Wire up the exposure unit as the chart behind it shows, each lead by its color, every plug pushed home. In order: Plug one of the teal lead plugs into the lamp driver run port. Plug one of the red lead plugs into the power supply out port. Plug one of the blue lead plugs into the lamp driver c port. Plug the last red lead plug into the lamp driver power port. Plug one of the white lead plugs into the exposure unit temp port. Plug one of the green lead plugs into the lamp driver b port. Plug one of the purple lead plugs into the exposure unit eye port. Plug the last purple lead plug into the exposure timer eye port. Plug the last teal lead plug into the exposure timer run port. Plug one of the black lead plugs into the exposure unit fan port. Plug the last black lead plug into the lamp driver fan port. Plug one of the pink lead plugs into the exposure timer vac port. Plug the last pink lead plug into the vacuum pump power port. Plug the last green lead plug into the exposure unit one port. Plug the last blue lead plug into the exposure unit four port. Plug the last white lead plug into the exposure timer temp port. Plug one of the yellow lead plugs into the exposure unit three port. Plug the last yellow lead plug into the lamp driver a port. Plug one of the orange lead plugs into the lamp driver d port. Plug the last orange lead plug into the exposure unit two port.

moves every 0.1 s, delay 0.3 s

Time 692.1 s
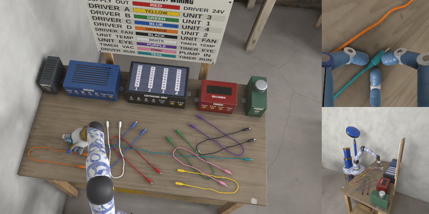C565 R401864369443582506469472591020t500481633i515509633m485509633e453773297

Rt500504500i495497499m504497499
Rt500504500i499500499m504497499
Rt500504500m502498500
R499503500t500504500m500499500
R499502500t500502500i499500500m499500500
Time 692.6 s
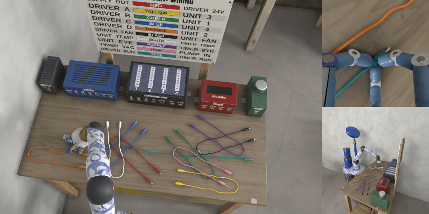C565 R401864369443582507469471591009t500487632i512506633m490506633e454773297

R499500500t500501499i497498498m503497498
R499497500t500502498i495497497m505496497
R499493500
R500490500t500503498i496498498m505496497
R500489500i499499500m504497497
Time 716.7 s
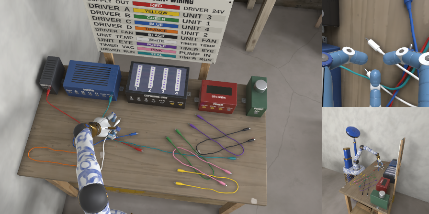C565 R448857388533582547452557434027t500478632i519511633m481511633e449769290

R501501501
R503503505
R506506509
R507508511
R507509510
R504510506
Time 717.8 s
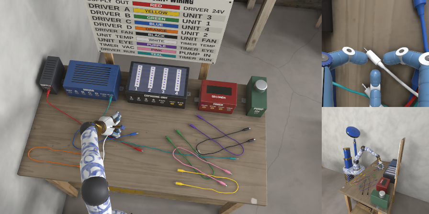C565 R452863393534582546452557434023t500481632i517510633m483510633e450773296

Rm505498500
R500502500t500504500i495498500m505498500
Rt500504500i495498500m505498500
Rt500499500i498500500m501500500
Rt500501499i497499498m503498497
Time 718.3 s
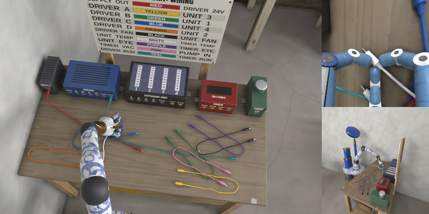C565 R452864393534582546452557434011t500486633i512506633m489506633e449773296

R500501501t500502498i495498496m505497495
R500498501m505498496
R501495501t500503499m505498497
R501492500i495498497m506498497
R500491500t500502499i494498496m506497496
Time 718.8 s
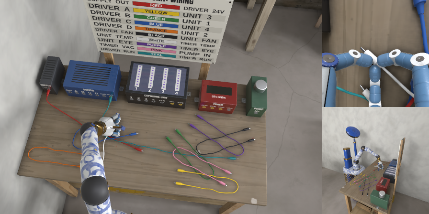C565 R452864393534582546452557434007t500488631i510505632m491504632e449773296

R500489500t500502499m507497496
R500487500i493497495m507497495
R500485500t500502499
R500485500
R500490500t500503499i492497495m508497495
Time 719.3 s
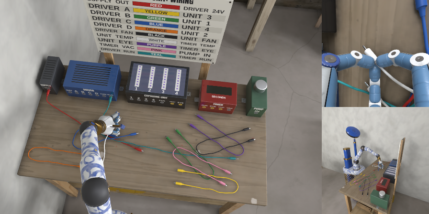C565 R452858393534582546452557434005t500490631i510505632m491504632e450771294

hold
hold
hold
Rt500502500m508497495
R500499499t500503499i491497494m509496494
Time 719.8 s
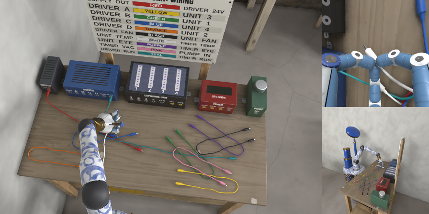C565 R452854393534582546452557434003t500491630i510504632m492503632e451770293

R500492495499501500500t500504498i489496493m511495492
R500484490498503501500i488495492m512495491
R501477486497506502500t500504498
R501471482495509504500
R500468479494510505500
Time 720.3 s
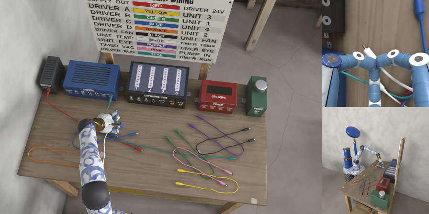C565 R452850391534583545450556434002t500492630i510504632m492503633e451769290

R501467478495511504500
R504469475496511504500
R508474471496511504500
R512481468496512503500
R516488467497512502500
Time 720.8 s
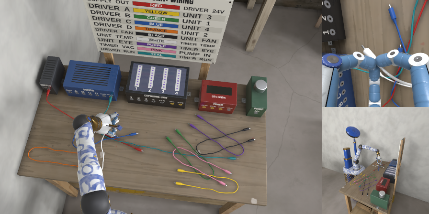C565 R452836380534588533436547440002t500493630i510504633m492503633e452765282

R519494465497511502500
R520499464498511502500
R521501465499512501500
R522502466499512500500
R524506468499512499500
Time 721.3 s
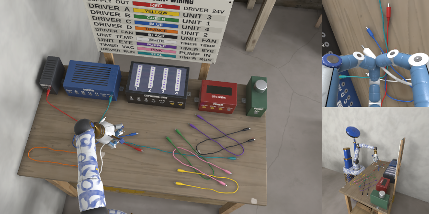C565 R461829360535591521421541454002t500493630i509504633m492503633e453761267

R525511470499511499500
R526516475500511498500
R527521480500511497500
R527525485500511496500
R527526487500511496500
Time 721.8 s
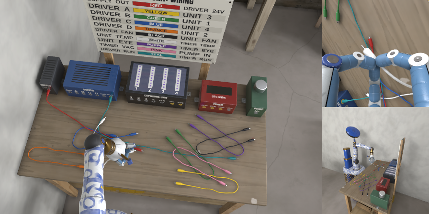C565 R472832344539591514414541470002t500493630i509504633m492503633e454760255

R526527488501511495500
R526528488501511494500
R526528489500511493500
R524528490500510492500
R519527492501508494500
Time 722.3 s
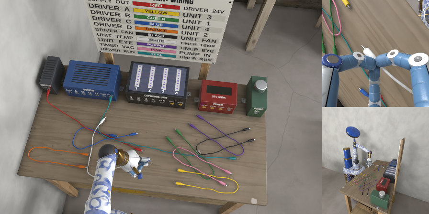C565 R489848335549587505413549492002t500493630i509504633m492503633e455760258

R514524493500506496500
R507518496500503497500
R502512499m512495491
R500506499t500500499i493498494m507498494
Rt500492502i502503498m497503498
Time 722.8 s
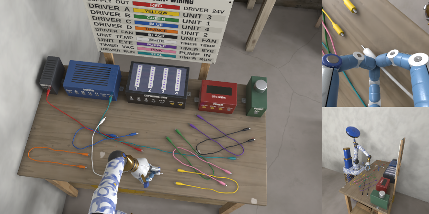C565 R499861330557582497418557503002t500493630i509504633m492503633e457762268

Rt500487503i508507500m490507500
Rt500486504i510508501m489508501
hold
hold
Rt500499500i501501500m499501500
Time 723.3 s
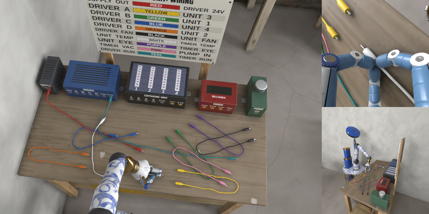C565 R499864330558582498418558503019t500482632i515509632m485508632e457762269

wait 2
Rt500501500
hold
R500499500
R500494500
R498489500
R492487500
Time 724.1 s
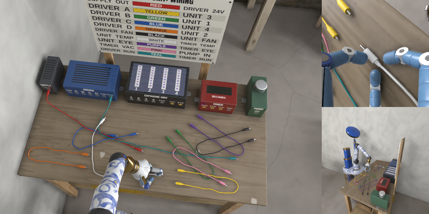C565 R499863330558582498418558503028t500479633i519511633m481511633e457762269

R487487501
R486491501
R487496501
R492499500
hold
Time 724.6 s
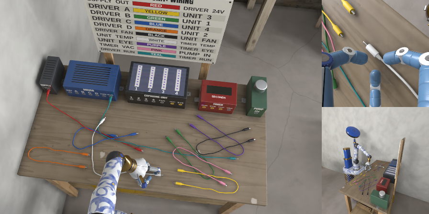C565 R495858331558582498418558503028t500479633i519511633m481511633e456761265

hold
hold
R495493510500499501500
R488486520500497502500
R482483530500495503500
R478482537500494503500
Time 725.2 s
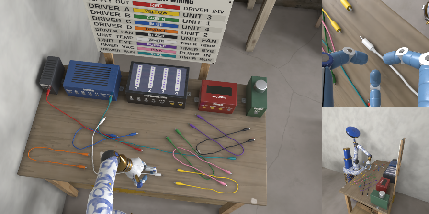C565 R492857331557582498418557503028t500479633i519511633m481511633e455761265

R475486543500493502500
R472491548500492501500
R471497550500492500500
R471502549501493499500
R472508545501493498500
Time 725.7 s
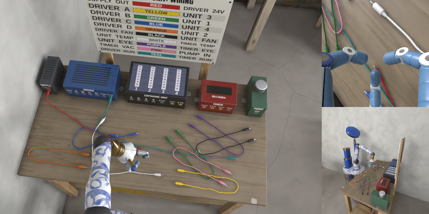C565 R480848351554584503416554494028t500479633i519511633m481511633e455764277

R475514540502493497500
R484521527502494497500
R492523512
R498515504
R500505501
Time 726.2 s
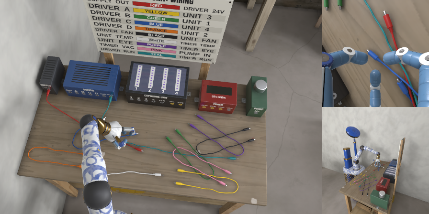C565 R465852375555583510419556484028t500479633i519511633m481511633e451773297

hold
hold
R507503502
R513506503
R514509503500501500500
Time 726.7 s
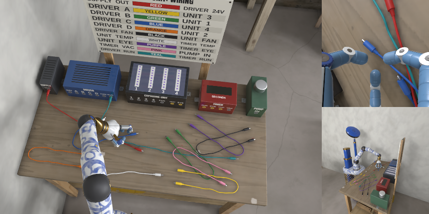C565 R464857377556582512420557483028t500479633i519511633m481511633e450774299

R512510503
R508510502
R504509500t500503500i498498500m503498500
R501506500t500505500i496497500m504497500
R501503500m504497500
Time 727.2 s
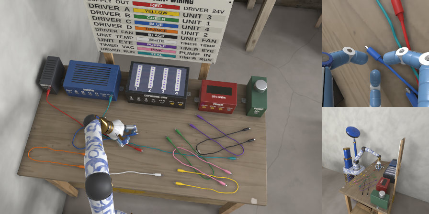C565 R471862379556582511420557483027t500479633i519511633m481511633e452776301

R501503501t500504500i495498500m505497500
R501503501t500504500i495499500m505498500
R501503501t500504500i495499500m505498500
R501503501t500504500i495499500m505498500
Rt500505500i495499500m505497500
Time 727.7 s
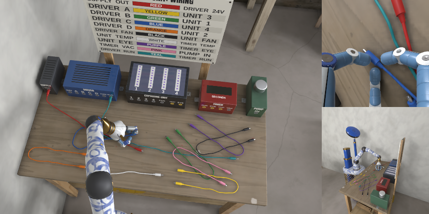C565 R471864379556582511420557483016t500485633i516507633m487507633e452776302

Rt500500499i495499500m501500500
Ri495499500m500500499
Rt500501499i498501499m503498498
R501500501t500504498i496500497m505497496
R501497501t500505498i495500496m506497496
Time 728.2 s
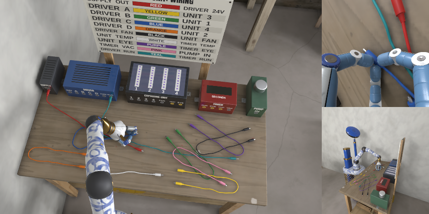C565 R471864379556582511420557483009t500488633i512505633m490506634e452776302

R501493500m506497496
R500490500t500503499i494499497m506496496
R500488500t500502499m507496496
R500487500
R500486500i494498496m507497495
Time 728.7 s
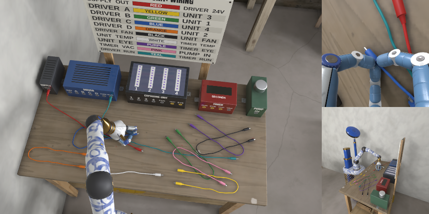C565 R471861379556582511420557483004t500491631i511505632m491504632e452775301

R500485500t500503499i493497496
R500490500m507497495
Rt500501500i494498497m506498496
hold
hold
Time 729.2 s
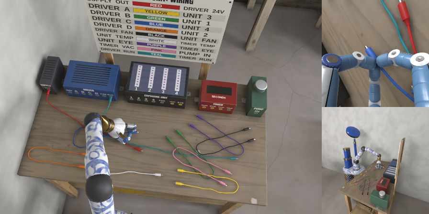C565 R471854379556582512420557483002t500492630i510504632m492503632e453774298

R498493495500501500500t500503499i493497496m508497495
R495485490500503502500i492497495m509496494
R492480482499506504500
R492479476499510505500t500504498i491496494m510496493
R494484469499511504500t500505497i490496493m511495492
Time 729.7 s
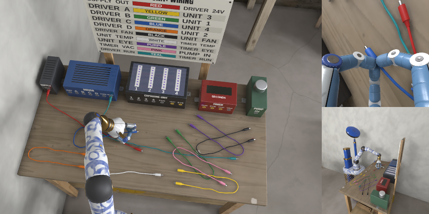C565 R470851377555583511419556485002t500493631i510504632m492503633e452772296

R497492463499512503500i489495492m512494491
R500503462499512501500t500506496i488495491
R503513464499512499500
R507522469499513497500
R509529476499512496500
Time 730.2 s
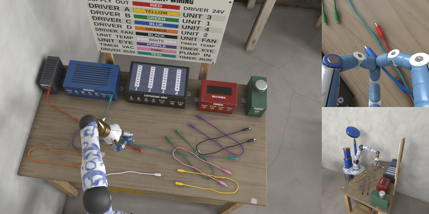C565 R467845361551586501414551500002t500493631i510504633m492503633e453766284

R507530484499509496500
R505527490499506496500
R503521495499504498500t500504497i490496493m511495492
R501514498t500503498i492497494m509496493
R500506499500500500500t500499499i495499496m505498495
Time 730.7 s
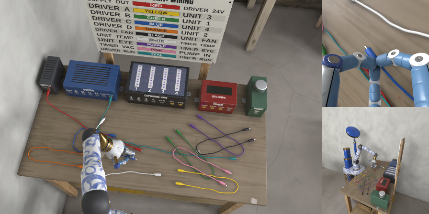C565 R471860347556582489420557517002t500493631i510504633m492503633e452767286

Rt500491502i503503499m496503498
Rt500486503i508506500m490507500
Rt500486503i509507501m489508501
hold
Rt500497500m496502500
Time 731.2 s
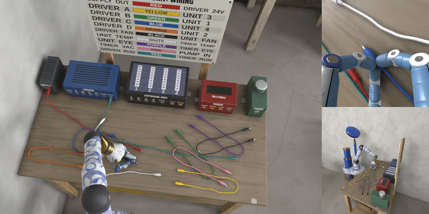C565 R471864347556582488420558517006t500489631i511505631m491504631e452768288

Rm498501500
hold
hold
hold
Rm499501500
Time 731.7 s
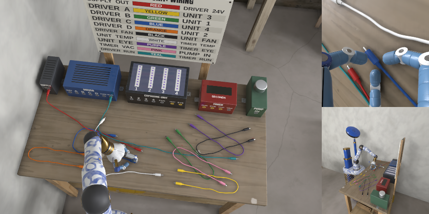C565 R471864347556582488420557517027t500478633i519511633m481511632e452768288

R500499500
R500495500
R498489501
R492486502m501500500
R487487503
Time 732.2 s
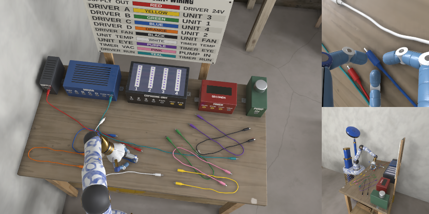C565 R471863347556582488420557517028t500478633i519511633m481511632e452768288

R486492503
R487496502
R492498501
hold
hold
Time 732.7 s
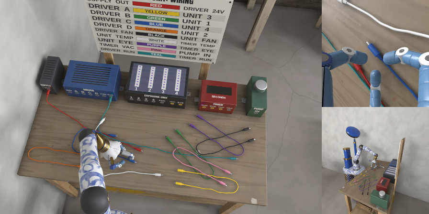C565 R465857348556582488420557517028t500478633i519511633m481511632e450768287

R505497510500503502500
R510494520500506503500
R513493528500509501500
R514494532500511499500
R512503526500509498500
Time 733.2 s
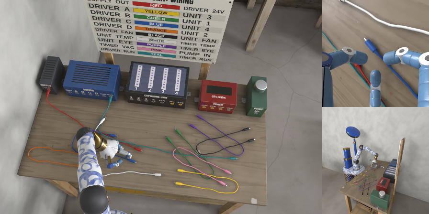C565 R465856351554583486420556520028t500478633i519511633m481511632e451769291

R508511516500505498500
R504508508
hold
hold
hold
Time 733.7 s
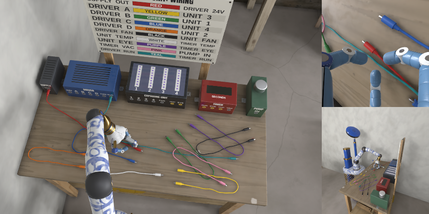C565 R471857363553582478424557531028t500478633i519511633m481511632e452777303

R505503496
R511506491
R512508490500499500500
R510510492
R507510495
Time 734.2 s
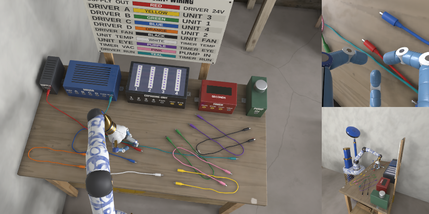C565 R474859362553582478424557531028t500478633i519511633m481511632e452776302

R504509497t500503500i498498500m502498500
R501506498t500505500i496497500m504497500
R500503500i496497500
R501503502t500504500i495497500m504498501
R502502503t500504500i495498500m504499501
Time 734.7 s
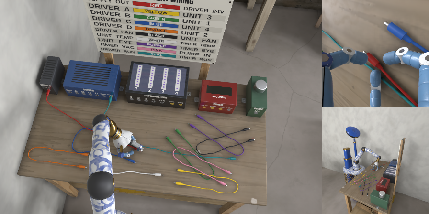C565 R477863359553582479424557530024t500481633i518510633m483509632e453776301

R502502503i495498500m504499501
R502502502t500504500i495498500m503499501
R502502501t500504500i495498500m503498501
Rt500505500i495498500m503498501
R501502501t500501499i497499498m501499500
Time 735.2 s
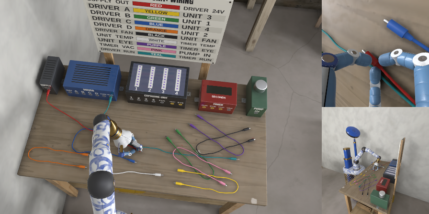C565 R477864361553582479424557530010t500486633i511506633m489506631e454776302

Rt500504497i493497495m505497497
R502500500i493496495
R502496500t500504498
R501493500t500503499i493496495m506498497
R500491500i492497495m507497496
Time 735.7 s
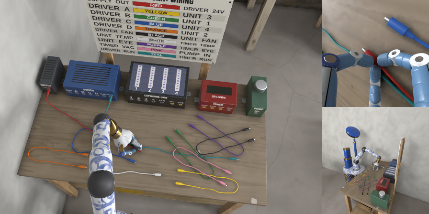C565 R477864361553582479424557530007t500489632i511505634m490505632e454776302

R500489500t500503499i492496494m507497495
R500487500i491496494m508497495
R500485500
R500484500
R500490500t500502500m508497495
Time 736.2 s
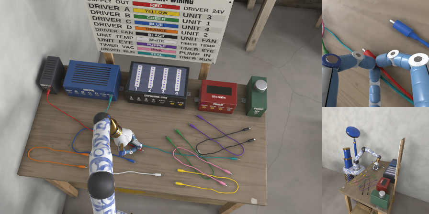C565 R478859361553582479424557530004t500492630i509504633m490505633e454775301

hold
hold
hold
hold
hold
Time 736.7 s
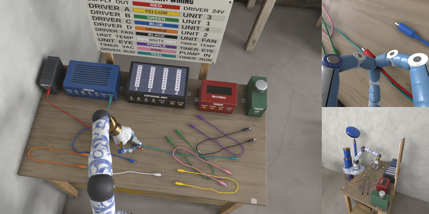C565 R477854361553582479424557530002t500493630i509504633m491504633e454774299

hold
hold
R498492502500499500500t500503498i489495492m510496493
R496483505501497502500t500504498i488494491m511495492
R494476509502494504500t500505497i487494490m512495491
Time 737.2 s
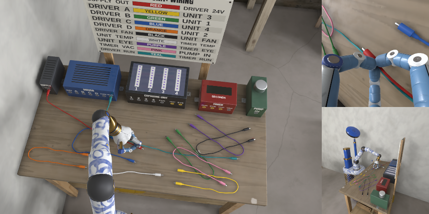C565 R477854361553582479424557530002t500493630i509504633m491504633e454774299

R493471513502491506500
R492472519501489506500
R494476526501488505500
R497484533501488504500
R499493536501488502500
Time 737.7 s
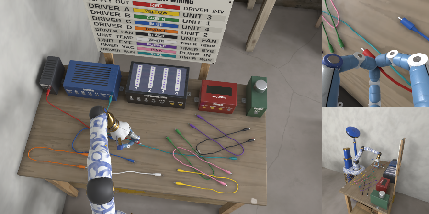C565 R474841367549586488416550521001t500494630i509503633m491504633e454773297

R501504536501488500500m512494491
R503514535501488499500
R505523529501487498500
R506531522501487496500
R506535515501487494500
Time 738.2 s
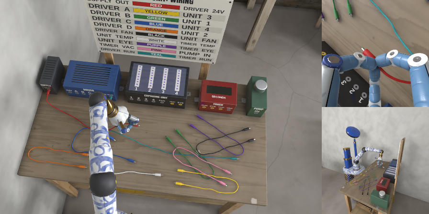C565 R473839385547588498412547503001t500494630i509503633m491504633e455780307

R506537511501488493500
R505533507502491494500
R503527505502494496500
R502520502
R501514500i487494491m512495491
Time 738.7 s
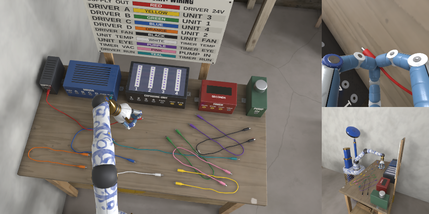C565 R477857396555583510419556483001t500494630i509503633m491504633e454784312

R500507499t500500499i492497493m507498494
Rt500491502i502503498m498503498
Rt500486503i509507499m491507499
Rt500485503i511508500m490508500
Rt500490502m490506501
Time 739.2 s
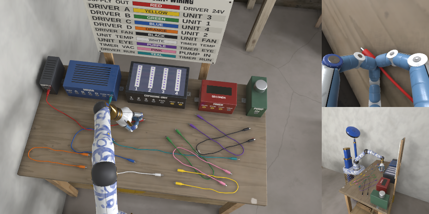C565 R478864396556582512420558482002t500492629i509503632m491504632e454786313

Rt500496501i506504501m493505502
Ri504503501m495504502
Rt500501500m496504502
hold
Ri501502501
